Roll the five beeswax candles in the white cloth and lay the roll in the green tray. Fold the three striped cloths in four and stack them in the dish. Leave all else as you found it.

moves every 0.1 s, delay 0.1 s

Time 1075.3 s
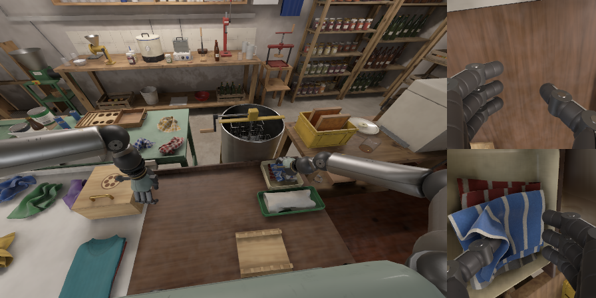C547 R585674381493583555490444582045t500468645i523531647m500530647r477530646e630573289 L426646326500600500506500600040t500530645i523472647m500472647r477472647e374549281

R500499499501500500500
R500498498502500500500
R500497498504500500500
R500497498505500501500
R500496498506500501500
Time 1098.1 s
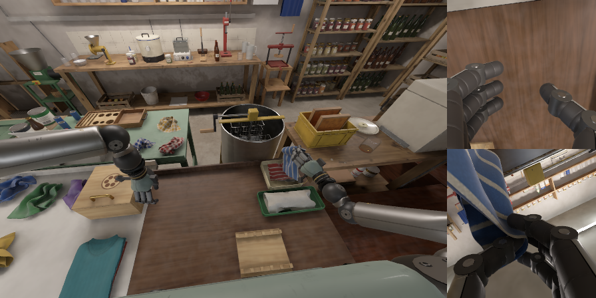C547 R591632377468497595411469468000t500494644i523495644m500510649r477498644e639577268 L426647326500600500506500600040t500530645i523472647m500472647r477472647e374549281

hold
hold
R499499499
hold
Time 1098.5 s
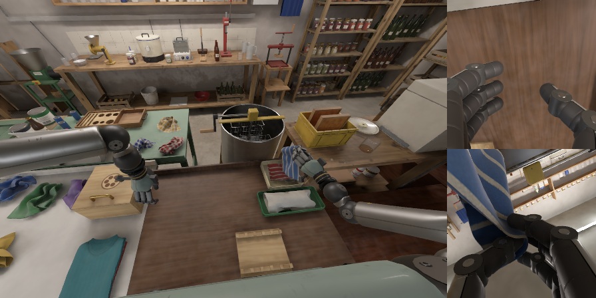C547 R591631377468496595411469468000t500494644i523495644m500510649r477498644e639577267 L426647326500600500506500600040t500530645i523472647m500472647r477472647e374549281

hold
hold
hold
hold
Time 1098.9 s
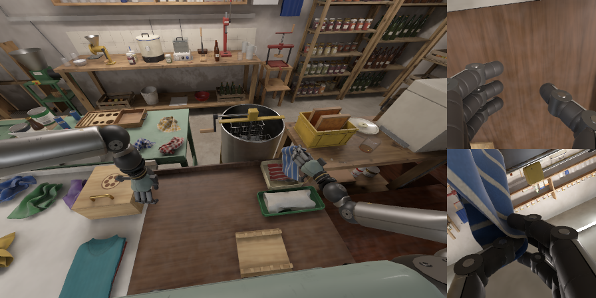C547 R591631377468496595411469468000t500494644i523495644m500510649r477498644e639577267 L426647326500600500506500600040t500530645i523472647m500472647r477472647e374549281

hold
hold
hold
hold
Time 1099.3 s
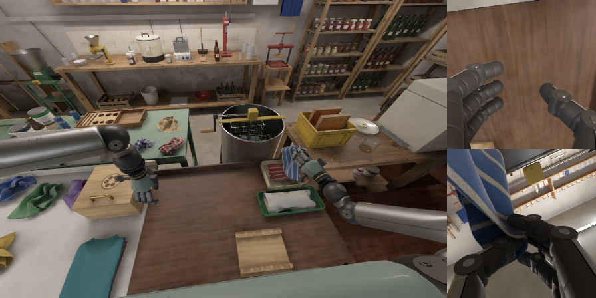C547 R591631377468496595411469468000t500494644i523495644m500510649r477498644e639577267 L426647326500600500506500600040t500530645i523472647m500472647r477472647e374549281

hold
R499498499
R499496500500501500500
R500494501
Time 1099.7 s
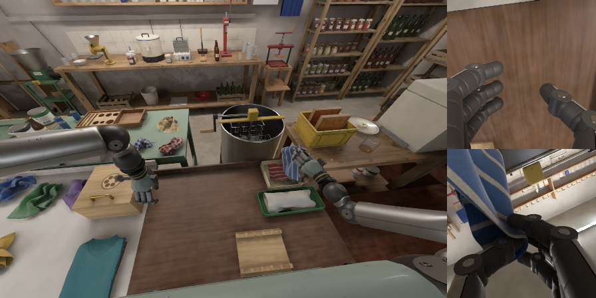C547 R591631377468496595410469469000t500494644i523495644m500510649r477498644e639577267 L426647326500600500506500600040t500530645i523472647m500472647r477472647e374549281

R500493502501501500500
R500493502501502500500
R499492502501503500500
R500491502501503500500
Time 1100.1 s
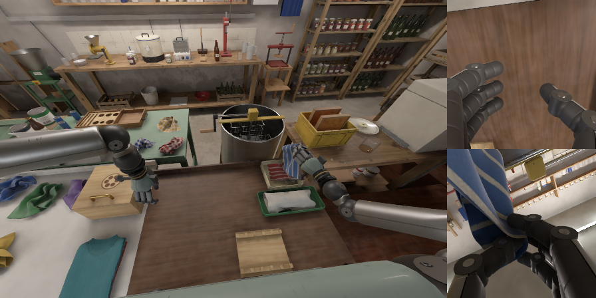C547 R591628378471495596410469471000t500494644i523495644m500510649r477498644e639576267 L426647326500600500506500600040t500530645i523472647m500472647r477472647e374549281

R500491503502502500500
R501492503502502500500
R501493504501503500500e498499507
R502493505501503500500e498499507
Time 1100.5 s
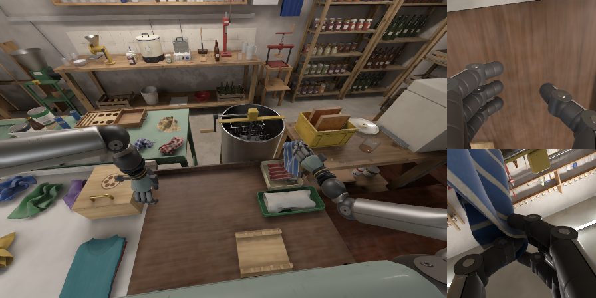C547 R592625380475493597408469474000t500494644i523495644m500510649r477498644e639576269 L426646326500600500506500600040t500530645i523472647m500472647r477472647e374549281

R503494506501503500500e498502504
R504497505501503500500
R504497505501503500500
R504497505501503500500
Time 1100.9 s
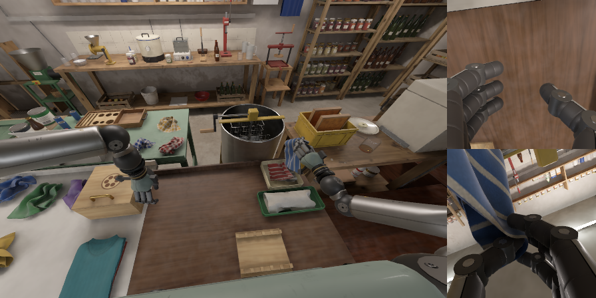C547 R594623383479492597407469478000t500494644i523495644m500510649r477498644e638576270 L426647326500600500506500600040t500530645i523472647m500472647r477472647e374549281

R504497506502503500500
R503497505501503500500
R502497504501503500500
R502497503501502500500
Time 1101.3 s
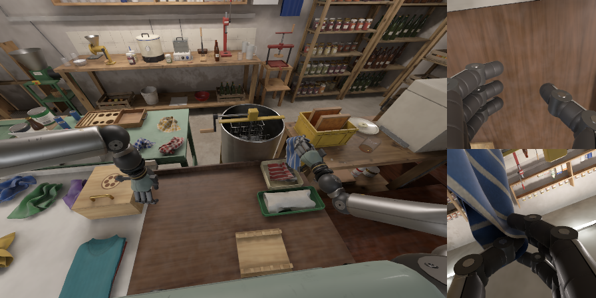C547 R596622386483490598407470481000t500494644i523495644m500510649r477498644e638578271 L426647326500600500506500600040t500530645i523472647m500472647r477472647e374549281

R502498501
R501498500500501500500
hold
hold
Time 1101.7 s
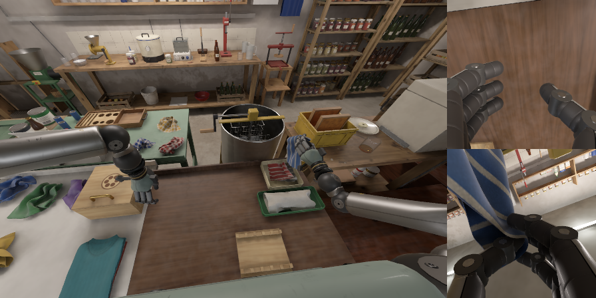C547 R596622387485490598406470483000t500494644i523495644m500510649r477498644e637578271 L426647326500600500506500600040t500530645i523472647m500472647r477472647e374549281

hold
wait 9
R500500499
R501501499
R501502499
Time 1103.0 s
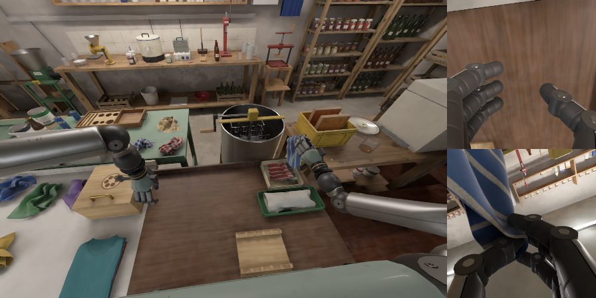C547 R597623387485490598406470482000t500494644i523495644m500510649r477498644e637578271 L426647326500600500506500600040t500530645i523472647m500472647r477472647e374549281

R501503499
R502503499
R502504498501500500500
R502505498
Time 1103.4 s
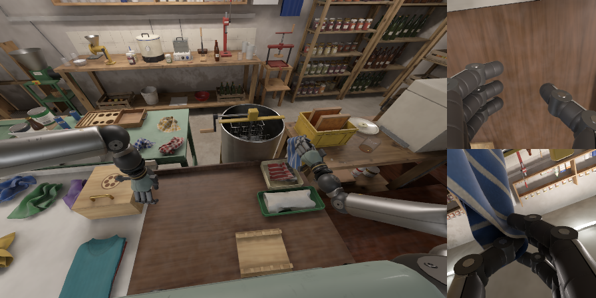C547 R598625387485489598406470482000t500494644i523495644m500510649r477498644e637580272 L426647326500600500506500600040t500530645i523472647m500472647r477472647e374549281

R501505498500500501500
R501504497
R500504495500500501500
R499504494
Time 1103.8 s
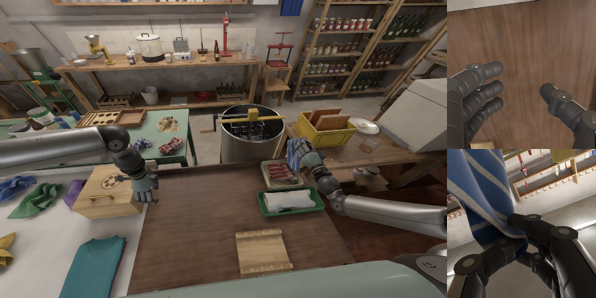C547 R598627386485489598407468482000t500494644i523495644m500510649r477498644e636581272 L426647326500600500506500600040t500530645i523472647m500472647r477472647e374549281

R498503494499500501500
R498503495499500502500
R498503495
R498503495500499501500
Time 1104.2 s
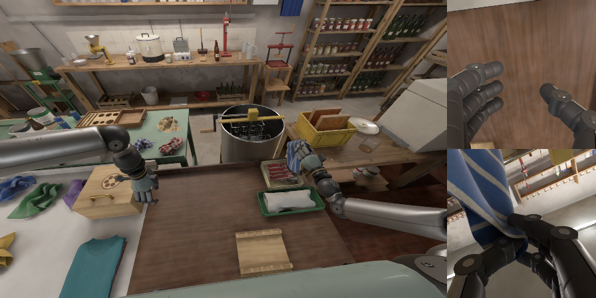C547 R598629384485490598408466483000t500494644i523495644m500510649r477498644e636582271 L426647326500600500506500600040t500530645i523472647m500472647r477472647e374549281

R498503494499499502500
R498504494
R498504494500500501500
R498504495500500502500
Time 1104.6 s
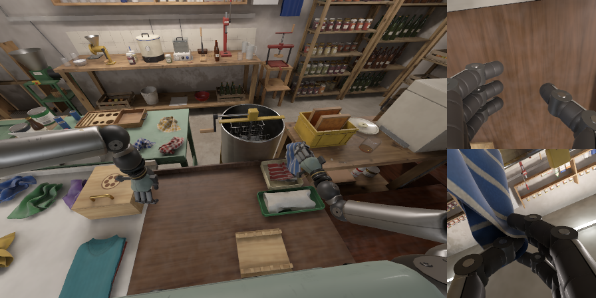C547 R597632382484491598408464482000t500494644i523495644m500510649r477498644e636583271 L426647326500600500506500600040t500530645i523472647m500472647r477472647e374549281

R497503496499500503500
R496503496499500503500
R496504496499500503500
R496504496499500503500
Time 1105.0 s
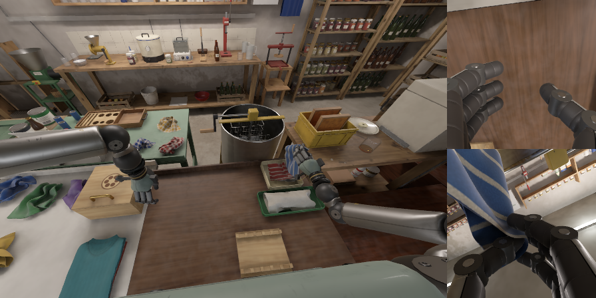C547 R596634381485492598410459483000t500494644i523495644m500510649r477498644e635584271 L426647326500600500506500600040t500530645i523472647m500472647r477472647e374549281

R497503496500500503500
R496503496500500503500
R496504496499499503500
R496504497499499503500
